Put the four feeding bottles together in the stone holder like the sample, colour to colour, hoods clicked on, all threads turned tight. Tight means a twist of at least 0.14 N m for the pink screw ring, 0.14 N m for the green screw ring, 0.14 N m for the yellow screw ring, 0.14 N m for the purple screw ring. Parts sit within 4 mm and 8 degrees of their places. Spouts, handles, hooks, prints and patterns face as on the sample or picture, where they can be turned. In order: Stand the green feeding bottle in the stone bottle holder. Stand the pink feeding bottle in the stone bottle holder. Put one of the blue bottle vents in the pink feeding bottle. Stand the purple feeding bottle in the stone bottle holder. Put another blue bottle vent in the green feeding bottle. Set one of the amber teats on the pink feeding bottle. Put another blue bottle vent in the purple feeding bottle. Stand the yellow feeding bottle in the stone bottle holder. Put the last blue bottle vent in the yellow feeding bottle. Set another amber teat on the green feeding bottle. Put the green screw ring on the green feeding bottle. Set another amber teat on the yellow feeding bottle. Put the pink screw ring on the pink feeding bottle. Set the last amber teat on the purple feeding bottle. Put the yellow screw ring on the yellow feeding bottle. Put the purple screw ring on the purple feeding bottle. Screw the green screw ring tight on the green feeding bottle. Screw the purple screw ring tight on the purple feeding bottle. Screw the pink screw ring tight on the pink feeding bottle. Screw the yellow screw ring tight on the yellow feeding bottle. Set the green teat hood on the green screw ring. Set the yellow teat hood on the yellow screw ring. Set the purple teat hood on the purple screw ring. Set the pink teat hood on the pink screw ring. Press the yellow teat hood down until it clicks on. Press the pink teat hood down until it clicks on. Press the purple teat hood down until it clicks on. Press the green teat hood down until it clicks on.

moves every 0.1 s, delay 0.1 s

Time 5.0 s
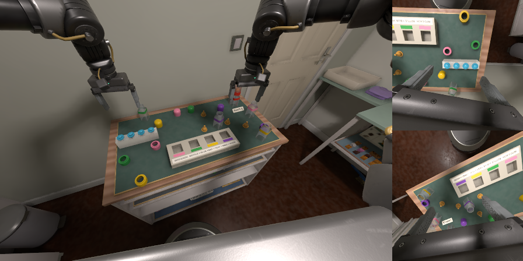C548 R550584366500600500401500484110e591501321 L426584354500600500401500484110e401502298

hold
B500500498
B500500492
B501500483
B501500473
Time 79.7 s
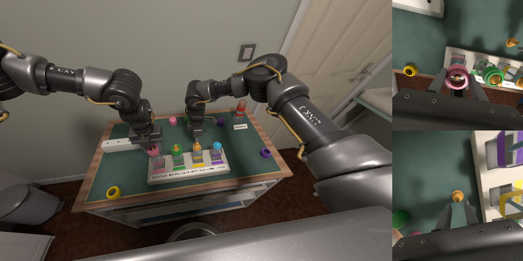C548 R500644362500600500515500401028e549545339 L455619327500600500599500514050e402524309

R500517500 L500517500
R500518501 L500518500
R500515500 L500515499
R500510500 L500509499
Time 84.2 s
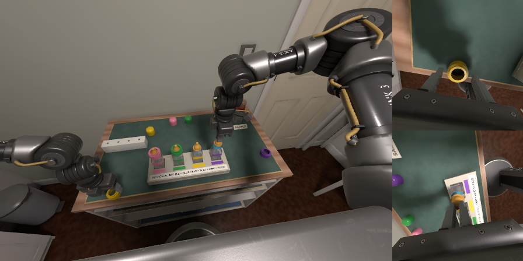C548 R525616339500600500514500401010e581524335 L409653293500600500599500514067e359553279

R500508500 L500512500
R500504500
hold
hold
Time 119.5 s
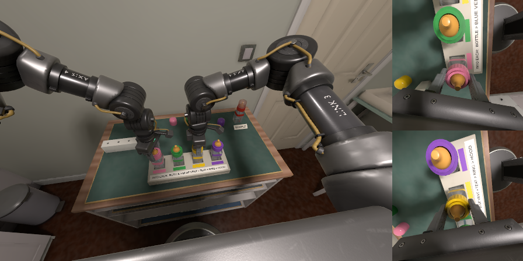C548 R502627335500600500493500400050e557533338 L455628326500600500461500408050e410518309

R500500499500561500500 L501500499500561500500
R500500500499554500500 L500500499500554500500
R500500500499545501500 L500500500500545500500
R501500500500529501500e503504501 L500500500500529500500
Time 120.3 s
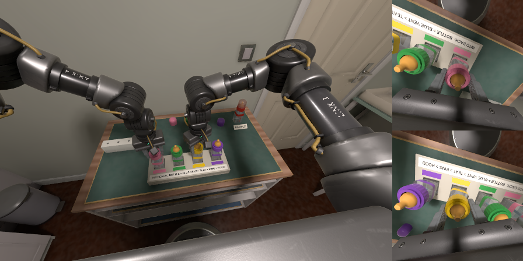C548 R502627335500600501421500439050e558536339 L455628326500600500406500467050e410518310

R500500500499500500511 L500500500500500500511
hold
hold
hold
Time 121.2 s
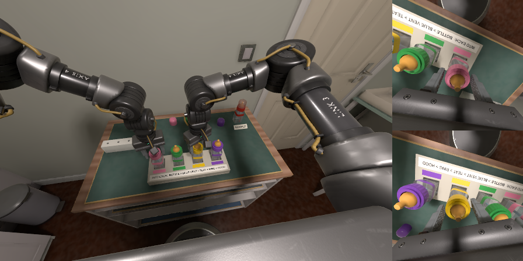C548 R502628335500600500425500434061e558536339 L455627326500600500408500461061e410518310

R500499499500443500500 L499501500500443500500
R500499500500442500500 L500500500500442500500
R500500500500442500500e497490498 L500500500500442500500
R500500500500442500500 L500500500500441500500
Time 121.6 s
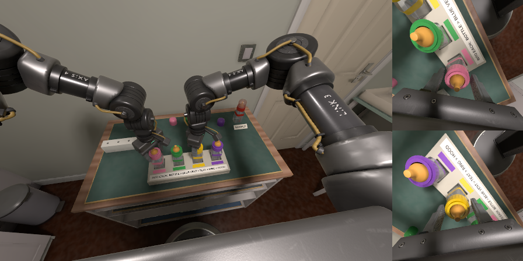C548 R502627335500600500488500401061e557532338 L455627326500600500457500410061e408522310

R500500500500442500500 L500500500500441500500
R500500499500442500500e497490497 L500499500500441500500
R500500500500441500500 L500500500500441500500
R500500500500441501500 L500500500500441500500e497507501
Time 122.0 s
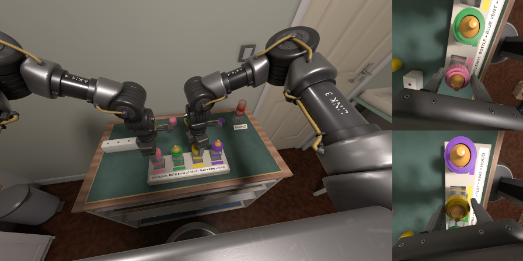C548 R502627335500600500560500420061e555528337 L455627326500600500534500406061e405525310

R500500500500442501500 L500500499500441500500
R501499500500443500500e495488496 L500500499500442500500
R500500500500441500500 L500500499500441500500e496505500
R500499500500442500500 L500500500500441500500
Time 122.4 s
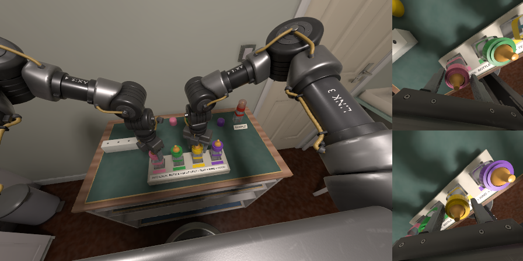C548 R501627335500600500599500485061e553524335 L455628326500600500590500456061e404528311

R500500499500441500500 L500500500500440500500
R500500499500442500500 L500500500500441500500
R500500500500442500500e493489495 L501500500500442500500e497506501
R500499501500442500500 L500500500500442500500
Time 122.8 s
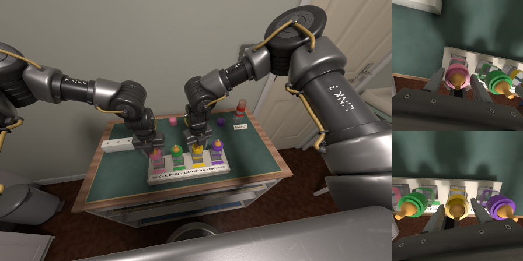C548 R501627335500600500581500559061e551521334 L455627326500600500594500533061e402531311

R500499500500442500500 L500500500500441500500
R500500499500442500500 L500500499500441500500
R500500500500442500500e499497499 L500500500500441500500e498505501
R500500500500442500500 L500500500500442500500
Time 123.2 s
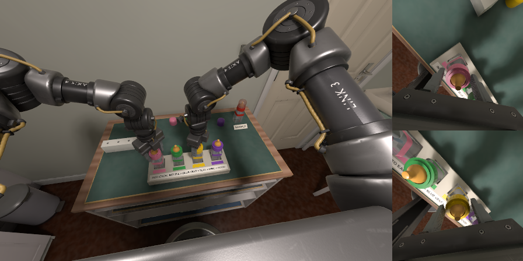C548 R501627335500600500517500599061e549518333 L455627326500600500544500590061e401534311

R500500500500442500500 L500500500500441500500e501498500
R501500500500441500500e501500500 L500500500500441500500e502495500
R500500500499442500500 L500499500500441500500
R500500500499442500500e502501501 L500499500500442500500e499502500
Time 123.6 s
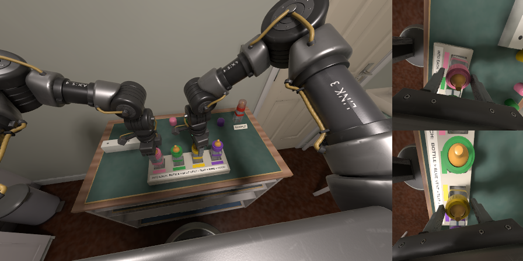C548 R502627335500600500443500582061e549518333 L455628326500600500468500595061e402533311

R500500500500442500500e502502501 L500500500500441500500
R500500500500445500500 L500500500500444499500
R500500499500453500500 L500500499500453499500
R500499500500465500500 L500500499500465500500
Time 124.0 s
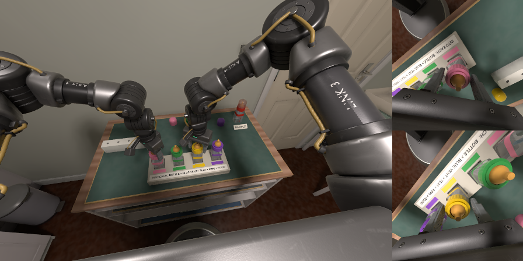C548 R501628335500600500402500522061e549517332 L455627326500600500412500547061e400535311

R500499499500481500500 L500500500500481500500
L501500500
hold
hold
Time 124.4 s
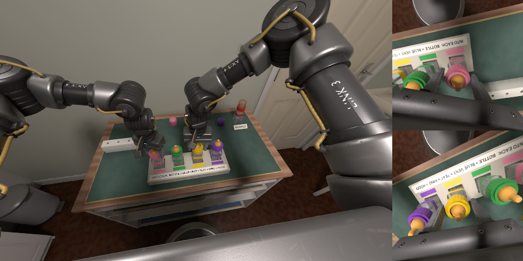C548 R502627335500600500400500498061e549517332 L455628326500600500403500525061e400536311

R500500500500500500484 L500500500500500500484
hold
hold
hold
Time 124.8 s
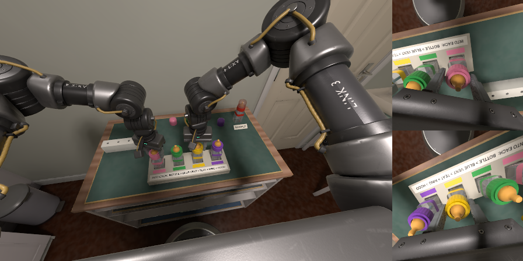C548 R502627335500600500400500498050e549517332 L455628326500600500403500525051e400536311

R500500500500502500500 L500500500500502500500
R500500500500518500494 L500500500500518500500e503496500
R500500500500538500500 L500500500500538500500
R500500500500553500500 L500500500500553500500
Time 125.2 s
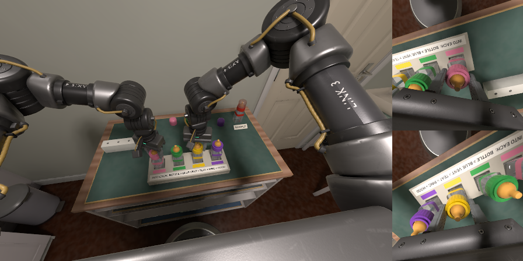C548 R502627335500600500402500520050e549518333 L455628326500600500411500546050e401535311

R500500500500557500500 L500500500500558500500e505493500
R500501500500558500500 L500500500500558500500
R500500500501559500500 L500500499500559500500
R500500500501559500500 L500500499500559500500
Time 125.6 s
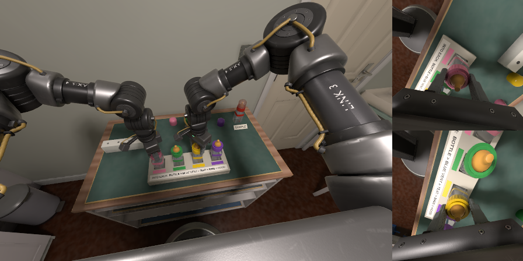C548 R501628335500600500443500582050e552522335 L455628326500600500467500594050e401533311

R501500500500559500500e505508503 L501500500500560500500e505490499
R500501500500558500500 L501500500500559500500
R500500500500558500500 L501500500500559500500
R500500500501558500500 L501500499501559500500
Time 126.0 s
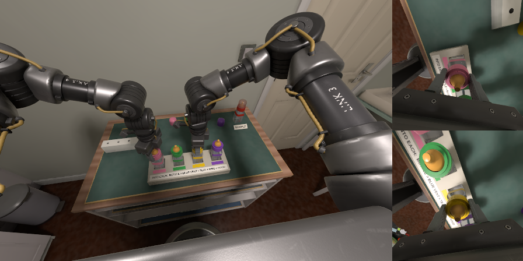C548 R501628335500600500517500598050e554526336 L455628326500600500544501590050e403530311

R501501500500558500500 L500500500500558499500
R501501500500558500500e503509503 L500500500500558499500e503491498
R500501500500559500500 L501500500500559500500
R500500500500559499500 L501500499500559500500
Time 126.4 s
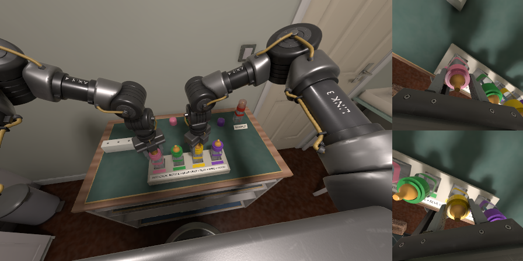C548 R502628335500600500581501558050e556530337 L455628327500600500594501533050e405527311

R501500500500558500500 L501500499500559500500
R501501500500558500500 L500500500500559499500
R500501499500558500500e502508502 L500500499500559499500e503492498
R500500499500559499500 L501500499499559499500
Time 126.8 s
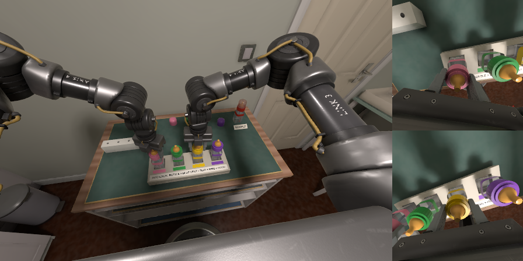C548 R501628335499600500599501485050e558534338 L455628326499600500590501457050e406524310

R500500499500559499500e498500500 L501500499500559500500
R500501499500559500500e497497499 L501500500499559500500
R500501500500558500500 L501500499499559500500
R500501499500558500500e499501500 L500500499499559499500
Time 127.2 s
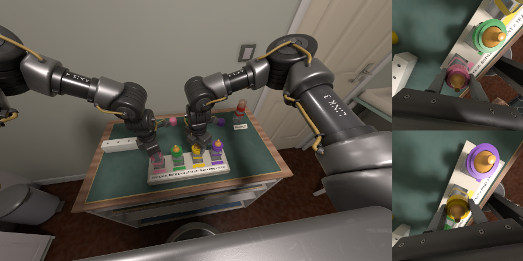C548 R501628335500600501560501420050e557534338 L455628327499600500534501406050e409521310

R500501500499559500500e500499500 L500500499499559499500
R500501500499559500500 L500500499499559500500
R500501500500559500500 L500500499499559500500e499500500
R500501499500558500500e500500500 L500500499499558500500
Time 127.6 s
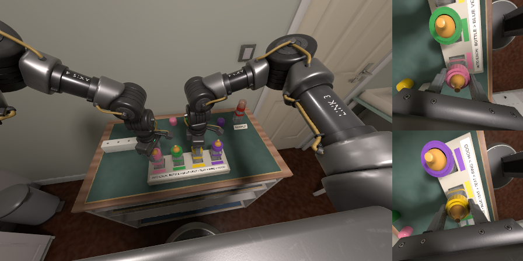C548 R501628335500600500487500401050e557535339 L455628326500600501458501409050e409519310

R500501499500558500500e498496499 L500500500499558500500
R500500500500551500500 L500500500500552500500
R500500500500542500500 L500500500500543500500
R500500500499527501500 L500500500500527500500
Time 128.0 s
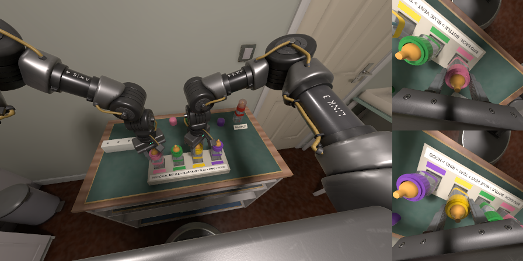C548 R502628335500600501427501431050e557535339 L455628326500600500410501456050e410518310

hold
R500500500500503500500
hold
L500500500500500500500
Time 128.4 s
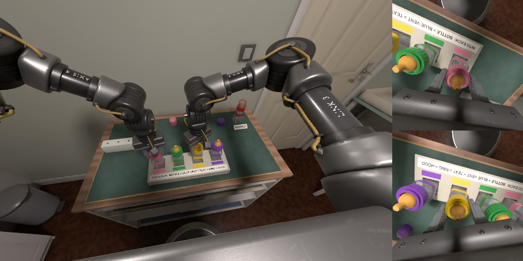C548 R501628335500600500420500440050e557535339 L455628326500600500406500466050e410518310

hold
R500500500500500500511 L500500500500500500511
hold
hold
hold
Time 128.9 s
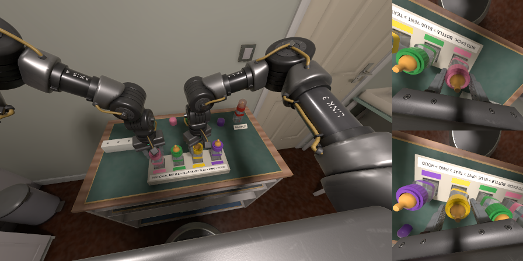C548 R501628335500600500420500440061e557535339 L455628326500600500406500466061e410518310

R500500499500492500500 L500500499500492500500
R500500499500472500500e499493499 L500500499500472500500
R500500500500454500500 L500500500500453500500
R500500500500444500500 L500500500500443500500
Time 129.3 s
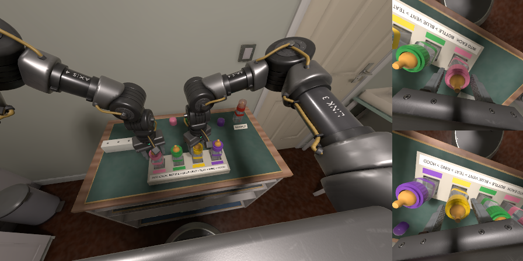C548 R501628335500600500435500424061e556534338 L455628326500600500415500447061e409520310

R500500500500443500500e499491498 L500500500500442500500
R500500500500442500500 L500500500500441500500
R500499500500442500500e496488497 L500500500500441500500
R500500499500442500500 L500500500500441500500
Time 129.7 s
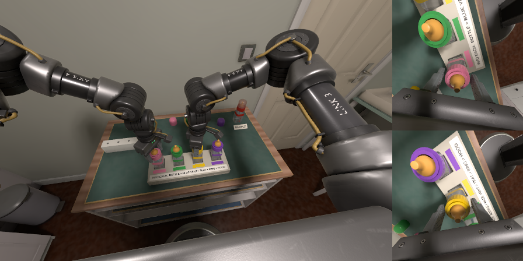C548 R501628335500600500505500400061e556530337 L455628326500600500477500403061e407523310

R500500500500445500500 L500499500500444500500
R500500500500454500500e496492497 L500500499500453500500e497505500
R500500500500466500500 L500500500500465500500
R500499500500482500500 L501500500500481500500
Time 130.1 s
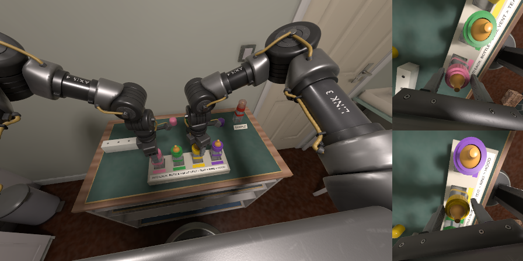C548 R501628335500600500567500426061e554527336 L455628326500600500544500410061e406525311

hold
R500500500500499500500
hold
hold
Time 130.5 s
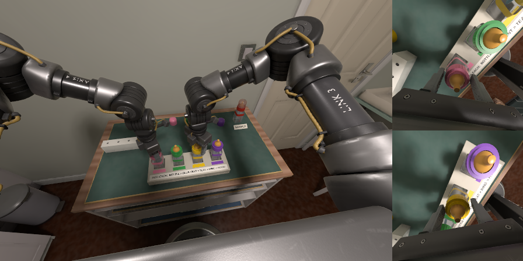C548 R501628335500600500575500433061e554526336 L455628326500600500554500416061e406525311

R500500500500500500484 L500500499500501500484
hold
L500500500500500500500
hold
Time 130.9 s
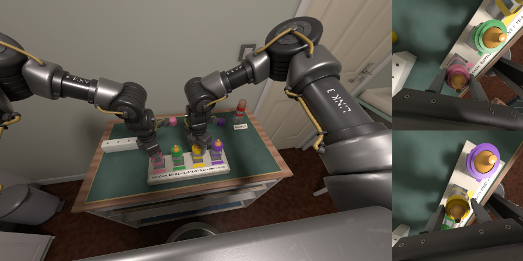C548 R501628335500600500575500433050e554526336 L455628326500600500553500415050e406525311

hold
L500500500500500500495
R500500500500502500495 L500499500500501500500
R500500500500517500500 L500500500500516500500
R500500500500536500500 L500500500500535500500
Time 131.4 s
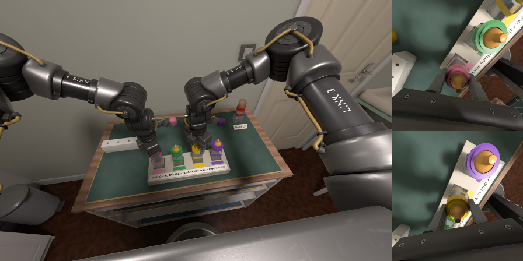C548 R501628335500600500573500432050e554527336 L455628326500600500552500415050e406525311

R500500500500549500500e503507502 L500500500500548500500e504493500
R500500500500554500500 L500500500501552500500
R500500500500555500500 L500500500501553500500
R500500499500555500500 L500500500500553500500e504493499
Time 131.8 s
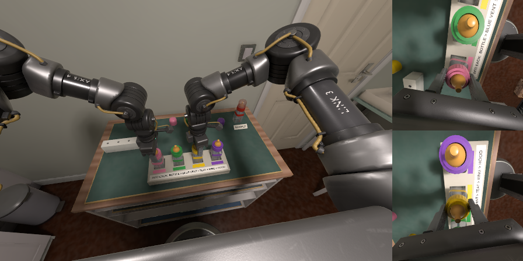C548 R501628335500600500519500402050e556531337 L455629326500600500494500400050e407523311

R500500500500551500500 L500500500500549500500
R500500500500545500500e501505501 L500500500500544499500
R500500500500536500500 L501500500500535499500
R500500500500526500500 L501500500500526499500
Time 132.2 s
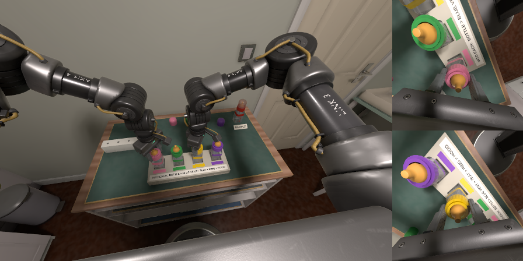C548 R501628335500600500456500410050e556533338 L454629326500600500437500422050e408521310

R500500500500516500500 L501500500500516500500
hold
hold
hold
